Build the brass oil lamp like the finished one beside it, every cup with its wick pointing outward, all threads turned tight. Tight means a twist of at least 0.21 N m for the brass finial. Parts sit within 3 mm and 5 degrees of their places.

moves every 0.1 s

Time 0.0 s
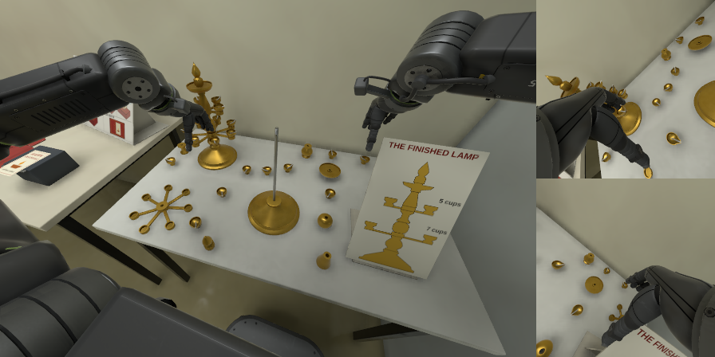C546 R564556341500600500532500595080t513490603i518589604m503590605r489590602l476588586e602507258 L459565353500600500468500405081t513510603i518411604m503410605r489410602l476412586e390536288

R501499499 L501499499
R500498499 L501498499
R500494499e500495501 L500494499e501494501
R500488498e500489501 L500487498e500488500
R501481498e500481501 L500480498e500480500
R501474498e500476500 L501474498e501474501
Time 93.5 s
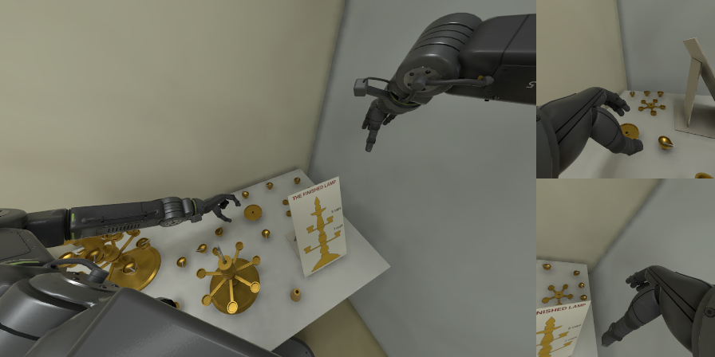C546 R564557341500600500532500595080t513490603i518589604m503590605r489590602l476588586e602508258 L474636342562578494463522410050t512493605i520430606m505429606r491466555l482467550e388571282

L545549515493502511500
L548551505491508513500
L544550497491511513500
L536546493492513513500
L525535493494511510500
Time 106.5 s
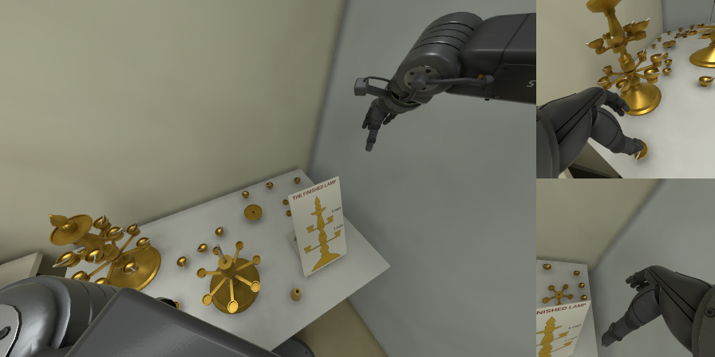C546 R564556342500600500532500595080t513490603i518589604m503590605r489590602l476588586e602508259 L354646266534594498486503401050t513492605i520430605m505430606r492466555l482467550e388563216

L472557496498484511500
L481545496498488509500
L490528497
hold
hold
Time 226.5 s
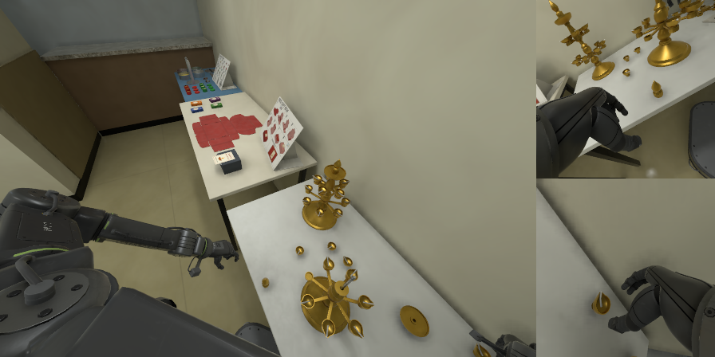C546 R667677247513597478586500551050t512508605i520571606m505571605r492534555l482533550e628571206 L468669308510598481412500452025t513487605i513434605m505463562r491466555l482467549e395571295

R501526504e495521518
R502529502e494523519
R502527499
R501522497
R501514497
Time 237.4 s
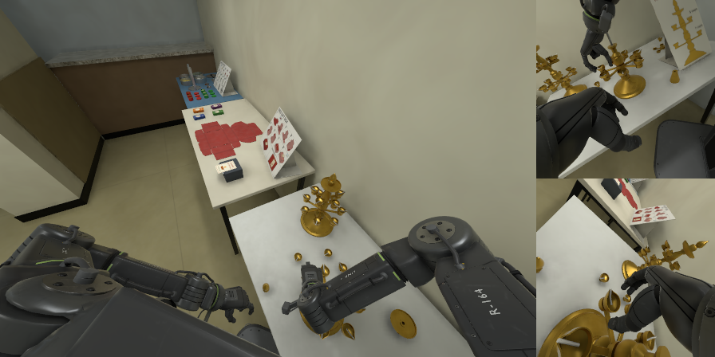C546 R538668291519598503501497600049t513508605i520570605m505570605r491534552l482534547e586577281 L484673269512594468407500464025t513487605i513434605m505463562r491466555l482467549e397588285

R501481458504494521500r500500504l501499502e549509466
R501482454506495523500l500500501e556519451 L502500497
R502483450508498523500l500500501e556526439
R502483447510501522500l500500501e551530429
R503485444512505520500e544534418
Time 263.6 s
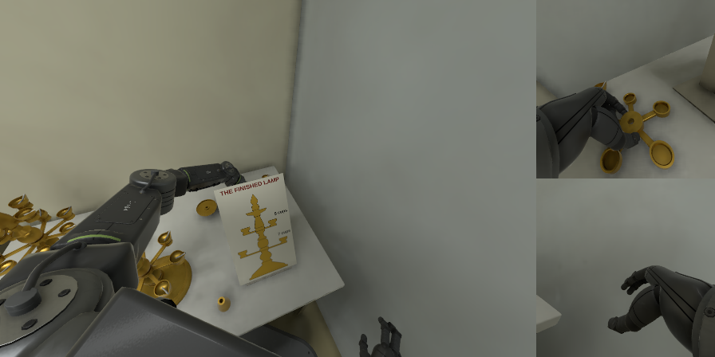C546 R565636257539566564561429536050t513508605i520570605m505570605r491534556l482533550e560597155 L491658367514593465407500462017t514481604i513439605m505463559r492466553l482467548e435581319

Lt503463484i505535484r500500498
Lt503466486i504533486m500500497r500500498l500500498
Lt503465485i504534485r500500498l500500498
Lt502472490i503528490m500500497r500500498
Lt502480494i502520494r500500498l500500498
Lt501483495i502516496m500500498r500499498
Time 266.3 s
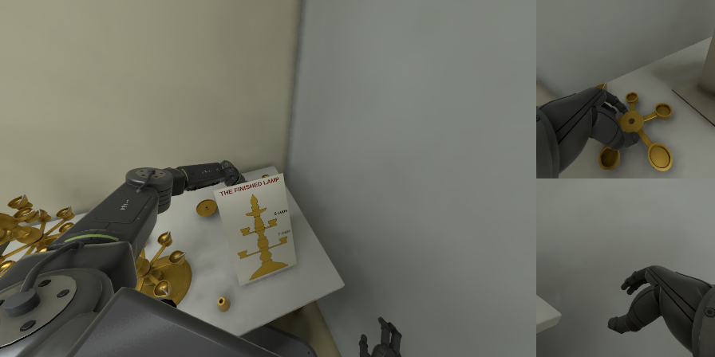C546 R565636257539566564561429537050t513508605i520570605m505570605r491534556l482533550e560597155 L491657366514593465407500463017t512480604i519438606m505462553r492464547l482465543e433579319

L500485499t504465485i502535485
L500480499t508464484i499536483
L500477499t510464483
L500480499
hold
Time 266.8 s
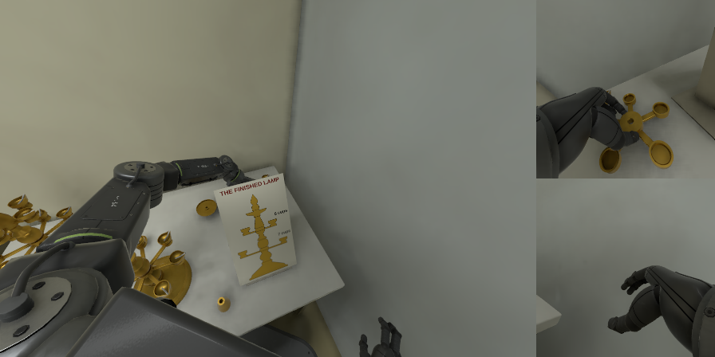C546 R565636257539566564561429537050t513508605i520570605m505570605r491534556l482533550e560597155 L491650366514593465407500463017t514480604i512438605m505462553r492464547l482464543e430575319

hold
hold
hold
R500498499 L500496500
R500493499e500494500 L500491499e500493500
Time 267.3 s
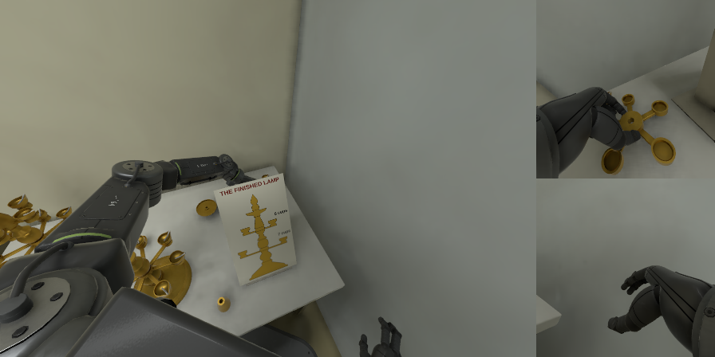C546 R565636257539566564561429537050t513508605i520570605m505570605r491534556l482533550e560597155 L491649366514593465407500463017t515480604i512438605m505462553r492464547l482464543e429574319

R500486499e500486500 L500484499e500485500
R500478499e500478500 L500476499e500477500
R501471499e500473499 L501469499t502464483e499471500
R501467499e500471499 L501466499e498469500
R501468499e500471499 L500467499e498470500
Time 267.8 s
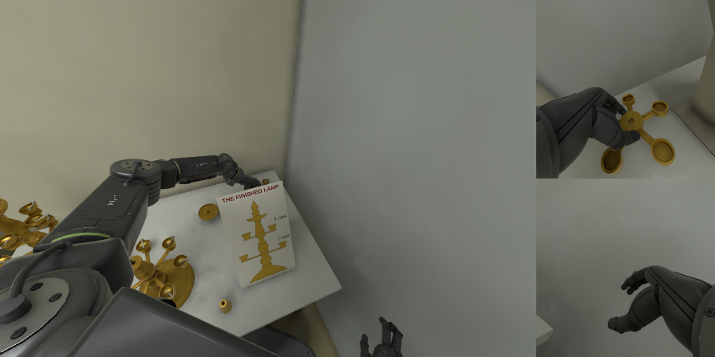C546 R566634257539567563561429537050t513508605i520570605m505570605r491534556l482533550e560598154 L491648366514593465407500462017t514480604i512438605m505462553r492464547l482464543e429574319

R500470499e500472500 L500469499e499471500
R500472499e500472500 L500470499e500472500
R500471499e500472500 L501469499e500471500
R500471498e500472500 L501469499e500471500
R500472498e500473500 L501470499e500472500
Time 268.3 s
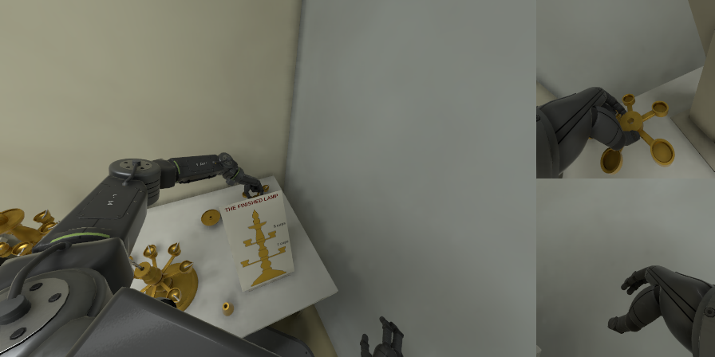C546 R565634257539566564561429537050t513508605i520570605m505570605r491534556l482533550e560597154 L491647366514593465407500463017t514480604i512438605m505462553r492464547l482464543e428574319

R500474498e500474500 L500472499e500473500
R500475499e500475501 L500473499e500474500
R501474499e500474501 L500473499e500474500
R501474499e500474501 L500473499e501474500
R501478499e500475502 L500476499e502476500
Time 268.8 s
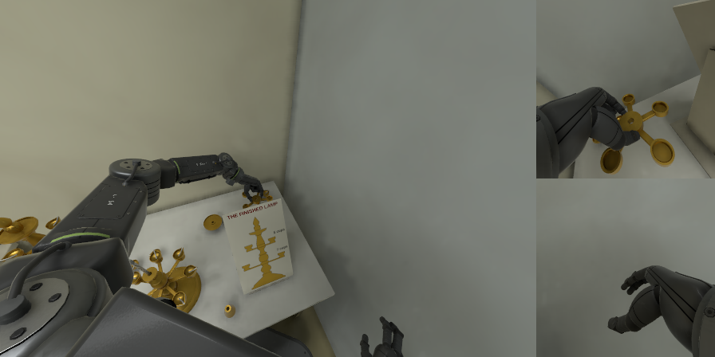C546 R565634257539567564561429537050t513508605i520570605m505570605r491534556l482533550e560597154 L491648366514593465407500462017t514480604i512438605m505462553r492464547l482464543e428574319

R500485499e500481502 L500483499e503482500
Lt502464483
hold
hold
hold
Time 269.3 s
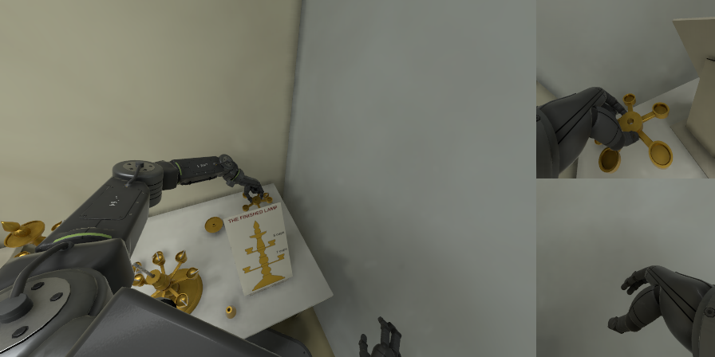C546 R565636257539566564561429537050t513508605i520570605m505570605r491534556l482533550e560597155 L491649366514593465407500463017t512480604i512438605m505462553r492464547l482464543e429574319

R493503491497494503500 L497485507500503501500
R485506484495489505500e526485493 L494472515500506503500
R479509478492484508500e543481495 L492454517499510504500
R477510476492482509500e554483502 L491443511499511505500
R476511475491481509500e558485509 L491435500499512505500
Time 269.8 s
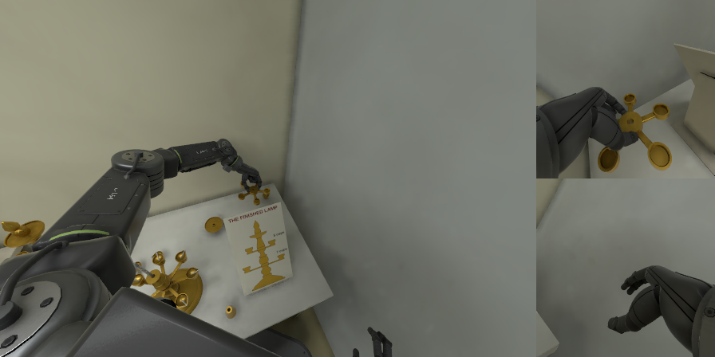C546 R558639251523574563559438552050t513508605i520570605m505570605r491534556l482533550e571592153 L488636371507593463404496472017t511480604i512438605m505462553r492464547l482464543e431569321

R475511475491481509500e558487515 L490433490499513505500
R475512475490481509500e554490520 L490433480499513504500
R475512475490481509500e549491522 L490436471499513503500
R476512476490481508500e540491519 L491439463499512502500
R477511477491482508500e532492517 L492442458499511501500
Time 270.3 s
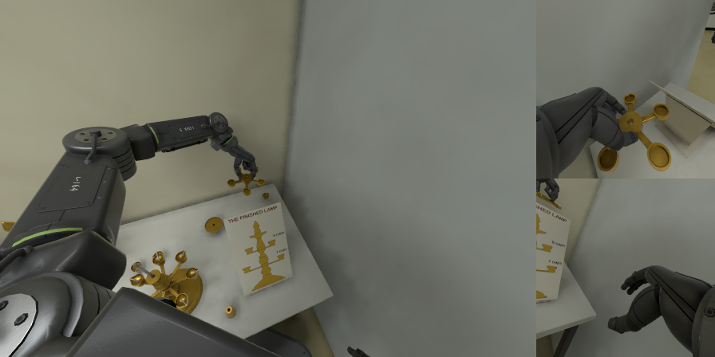C546 R547644242498583556549452573050t513508605i520570605m505570605r491534556l482533550e591588159 L484611362496593463401491489017t511480604i512438605m505462553r492464547l482464543e422554320

R484508483494487506500e522494512 L493447452499510500500
R491504490 L492451448499510499500
L493457443499510498500
L493462440499510497500
L494468436499509497500
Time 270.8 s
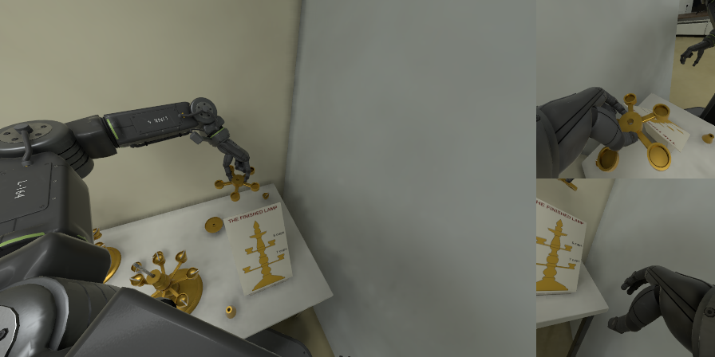C546 R544646239489585552544457579050t513508605i520570605m505570605r491534556l482533550e597587162 L481593341493593464400493502017t511480604i512438605m505462553r492464547l482464543e408546311

L494474434499509496500
L494483431498508496500t507464484
L494491431498508496500
L495501437498507496500
L496507447498506496500
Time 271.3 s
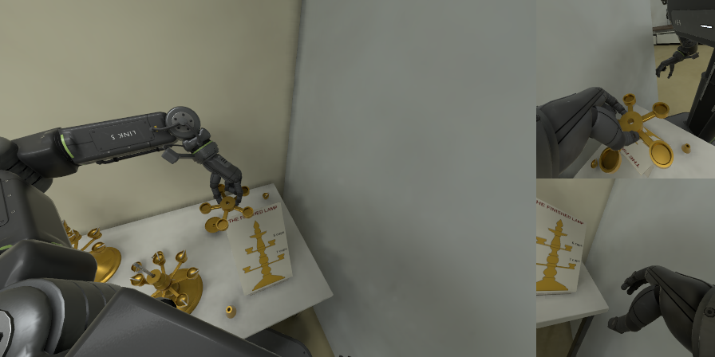C546 R544646239489585552544457579050t513508605i520570605m505570605r491534556l482533550e597587163 L478589316493593464401498513017t513480604i512438605m505462553r492464547l482464543e396547300

L498507464
hold
hold
hold
hold
L500499498
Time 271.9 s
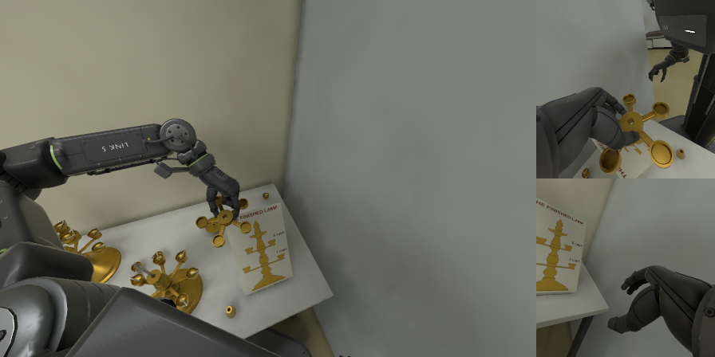C546 R544646239489585552544457579050t513508605i520570605m505570605r491534556l482533550e597587163 L478591309494593463401500515017t513480604i512438605m505462553r492464547l482464543e393549296

hold
hold
R500500498
hold
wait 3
B500504506
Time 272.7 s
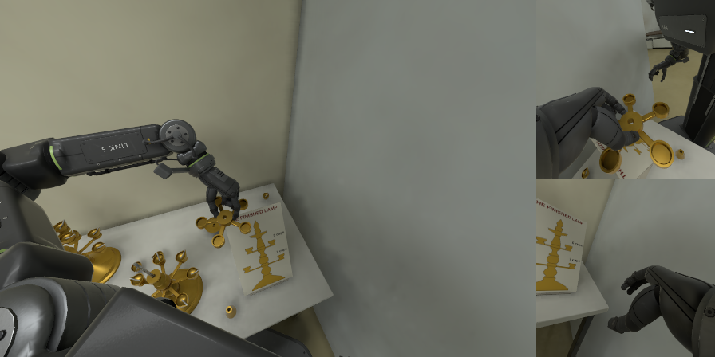C546 R543646239489585552544457579050t513508605i520570605m505570605r491534556l482533550e597587162 L478591309494593463401500515017t513480604i512438605m505462553r492464547l482464543e393549296

B500511515
B501518526
R496499501 B501525537
B500533547
B500539556
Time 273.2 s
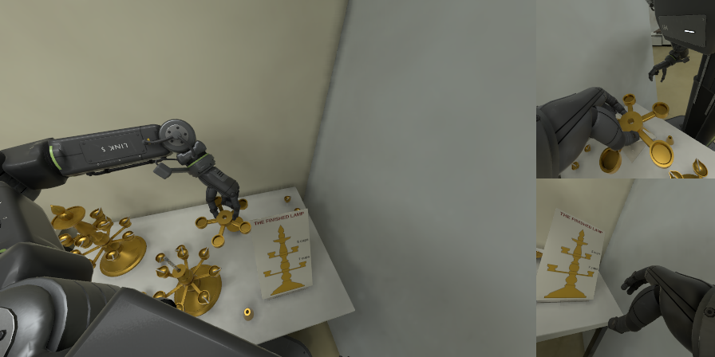C546 R543646239489585552544458579050t513508605i520570605m505570605r491534556l482533550e596587160 L477591309494593463401500515017t513480604i512438605m505462553r492464547l482464543e395549297

B500544564
Lt503464483 B500548570
B499552575
B499554579
B499556581
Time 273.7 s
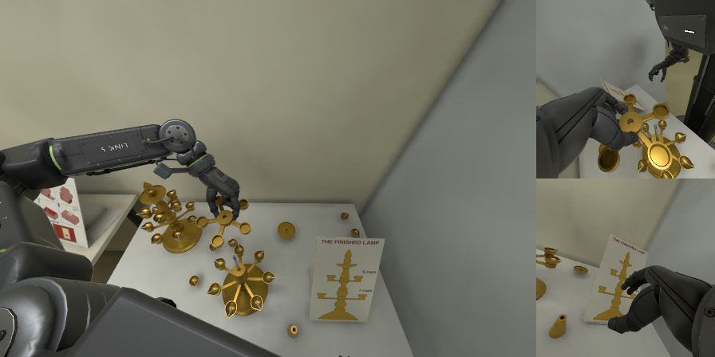C546 R543646238489585552544457579050t513508605i520570605m505570605r491534556l482533550e597587158 L478591309494593463401500515017t511480604i512438605m505462553r492464547l482464543e398549297

B499556581
B499555579
R500500498500500500500 B499553576
B499550572
B499545567
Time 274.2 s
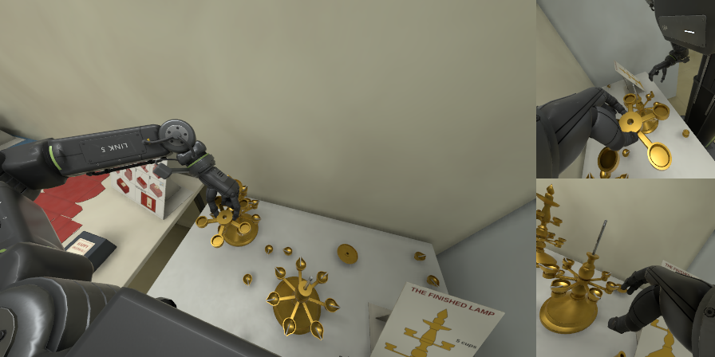C546 R544646238489585551544458579050t513508605i520570605m505570605r491534556l482533550e598587158 L478591309494593463401500515017t511480604i512438605m505462553r492464547l482464543e398549297

L502498498 B500540559
B500535550
Lt506464483 B500529541
B500521531
B501513520
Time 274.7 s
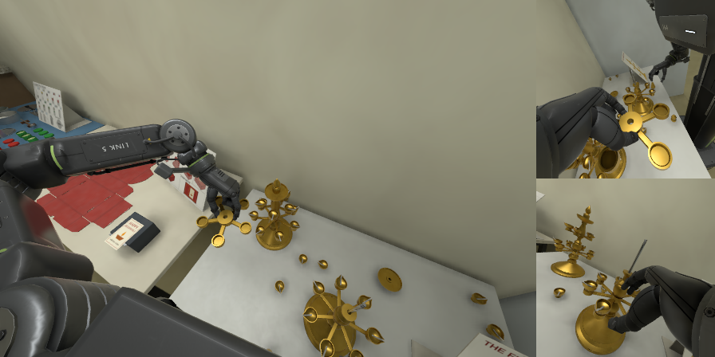C546 R544646238490585551544458579050t513508605i520570605m505570605r491534556l482533550e598587161 L478591309495593463401500515017t512480604i512438605m505462553r492464547l482464543e396549296

B501506509
hold
hold
hold
R499499499
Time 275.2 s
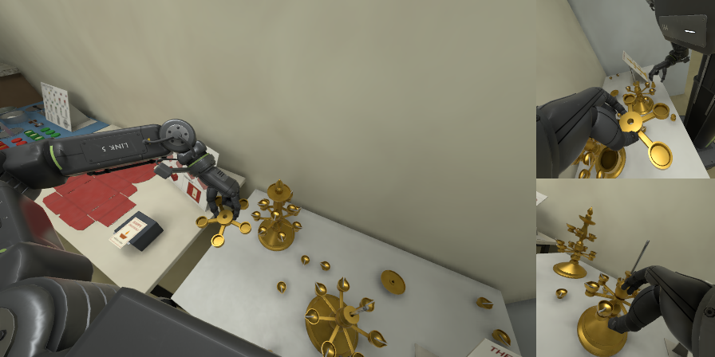C546 R543646239489585552544458579050t513508605i520570605m505570605r491534556l482533550e596587163 L478591309494593463401500515017t512480604i512438605m505462553r492464547l482464543e392549296

hold
hold
hold
hold
L515503492
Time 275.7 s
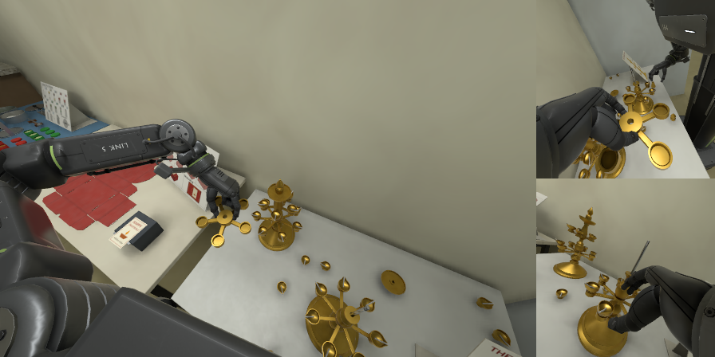C546 R543646239489585552544458579050t513508605i520570605m505570605r491534556l482533550e596587162 L478591309494593463401500515017t512480604i512438605m505462553r492464547l482464543e393549296

L529508485500499500500
L546513477500498500500
L555515472500497500500
L556514471501496500500
L554512471501495499500e536491533
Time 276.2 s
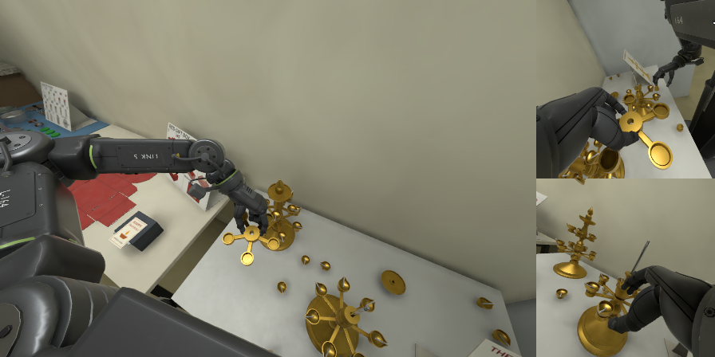C546 R543646239489585551544458579050t513508605i520570605m505570605r491534556l482533550e596587162 L496597300494593463401499512017t512480604i512438605m505462553r492464547l482464543e402548306

L551509472500494498500e547461532
L546508474500493498500e560425526
L542508478501491500500e573407518
L540508481502488501500e586406507
L545509480502485501500
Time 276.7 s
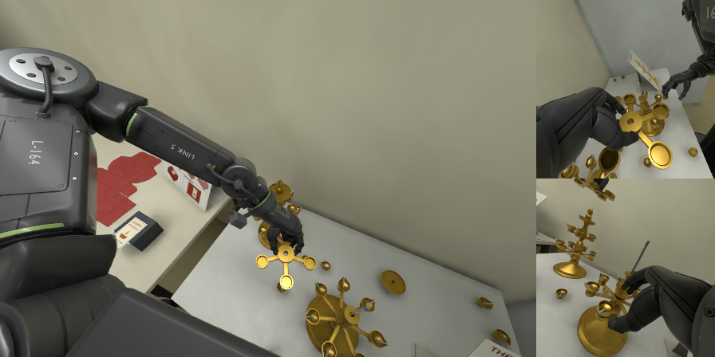C546 R543646239489585552544458579050t513508605i520570605m505570605r491534556l482533550e596587162 L515600290499593462400500502017t512480604i512438605m505462553r492464547l482464543e427524317

L553510477502484501500
L559511476502484501500
L563512476502488500500e603476480
L565511475500496499500e582502489
L565510476498505499500e562521499
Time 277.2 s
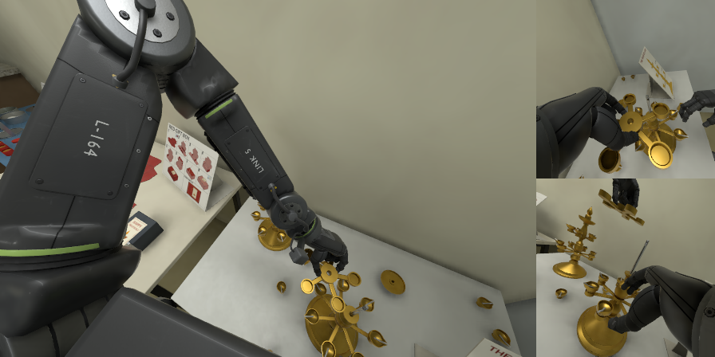C546 R543646239489585552544458579050t513508605i520570605m505570605r491534556l482533550e596587163 L539605281503593463401498488017t512480604i512438605m505462553r492464547l482464543e468506312

L560508480496513498500
L554506485495519498500t506463483i506536484
L547507491495521498500e527546514
L539507495495520498500e522544512
L526505498496514498500
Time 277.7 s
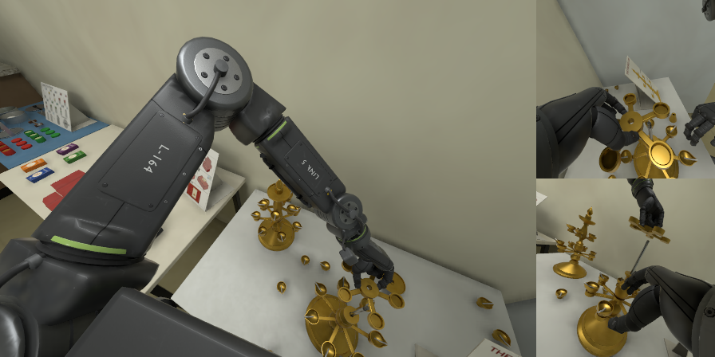C546 R543646239489585551544458579050t513508605i520570605m505570605r491534556l482533550e596587162 L559609275493590458401499513017t513480604i513438605m505462553r492464547l482464543e483522315

L513502499498508498500
hold
hold
hold
hold
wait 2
